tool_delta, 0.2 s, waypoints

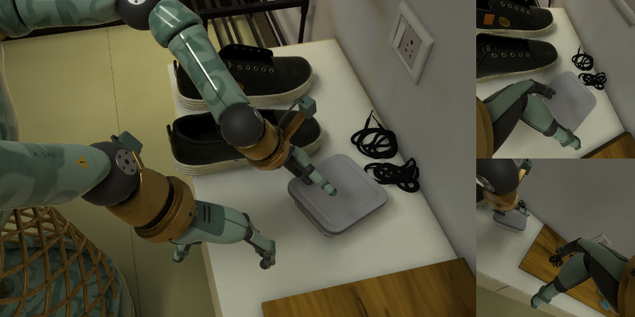R -17 527 275, 0 100 0, 100 0 1, 81, tips 13 -10 103, 18 89 104, 3 90 105. L 131 647 465, 75 57 -33, 17 -65 -74, 81, tips 13 11 103, 18 -89 104, 4 -90 105. Camera 747, 0 78 62, 100 0 0

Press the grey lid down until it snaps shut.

R500500500500500500500 L502506514497497525500t500500500i500500500m500500500
